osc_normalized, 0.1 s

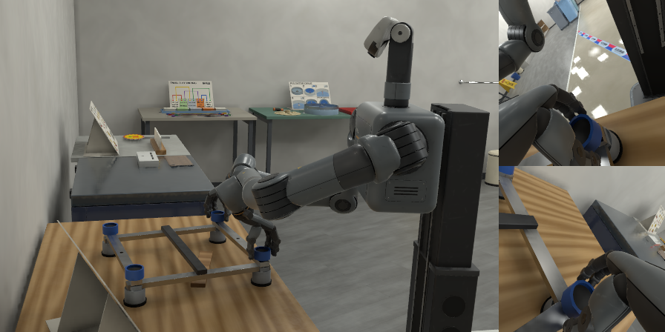R 532 -485 96, -2 -1 -100, 80 -60 -1, 58, tips 17 9 124, 27 84 125, 6 84 124, -16 84 121. L 376 -138 96, 0 0 -100, 83 56 1, 58, tips 17 -10 124, 27 -84 125, 6 -84 125, -16 -83 121. Base. Camera 402 1437 712, 1 -98 -22, -100 -2 3

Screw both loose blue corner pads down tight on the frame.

[0.001, 0.000, 0.002, -0.006, -0.001, 0.298, -0.21, 0.000, 0.000, 0.000, 0.000, 0.000, 0.000, 0.000, 0.000, 0.000, 0.000, 0.000, 0.000, 0.001, 0.002, 0.000, 0.005, -0.001, 0.275, -0.22, 0.000, 0.000, 0.000, 0.000, 0.000, 0.000, 0.000, 0.000, 0.000, 0.000, 0.000, 0.000, 0.000, 0.000, 0.000]
